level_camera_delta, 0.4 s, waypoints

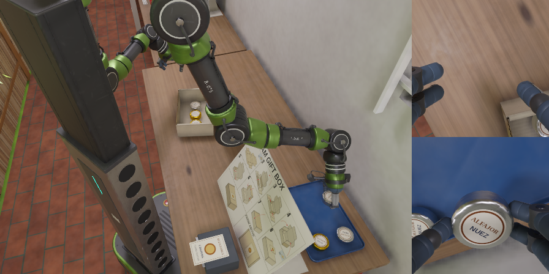R 402 962 562, 14 99 -2, 10 1 99, 49, tips 0 -32 145, 12 34 147, -12 33 147. L -202 888 1269, 6 93 35, 95 6 -31, 69, tips 0 44 145, 12 -43 147, -12 -42 147. Base. Camera 1052, -3 74 67, 100 4 0

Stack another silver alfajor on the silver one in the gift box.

R422478641499461512485t500510498i500491499m500491499 L500500501500500500501t500500500i500499500m500499500 B500500500
